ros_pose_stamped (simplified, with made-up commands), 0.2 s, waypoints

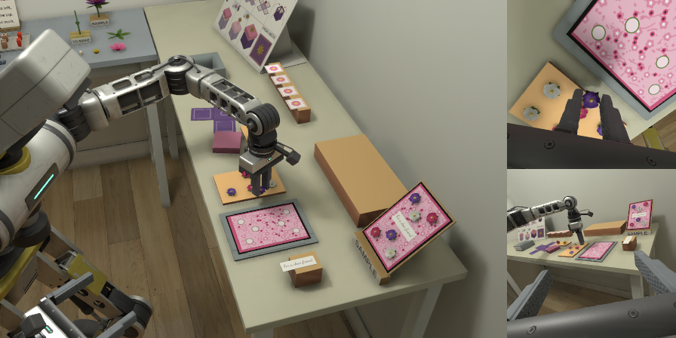R 334 -200 180, 48 87 -7, 87 -49 -2, 110. L 507 277 47, -1 0 -100, -52 -85 1, 24. Base. Camera 692 -668 929, -16 74 -65, 98 21 0
right_pose: {position: {x: 0.3336, y: -0.2001, z: 0.1795}, orientation: {x: -0.635, y: -0.363, z: -0.583, w: 0.353}}
right_gripper: {position: 0.1100}
left_pose: {position: {x: 0.5065, y: 0.2770, z: 0.0473}, orientation: {x: 0.963, y: -0.271, z: -0.005, w: 0.001}}
left_gripper: {position: 0.0242}
base: {forward: 0.0000, left: 0.0000, turn_left: 0.000}

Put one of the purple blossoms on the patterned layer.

right_pose: {position: {x: 0.3336, y: -0.2003, z: 0.1793}, orientation: {x: -0.635, y: -0.363, z: -0.583, w: 0.353}}
left_pose: {position: {x: 0.5500, y: 0.2558, z: 0.0473}, orientation: {x: 0.962, y: -0.271, z: -0.001, w: 0.000}}
left_gripper: {position: 0.0226}
base: {forward: -0.0001, left: 0.0001, turn_left: 0.000}
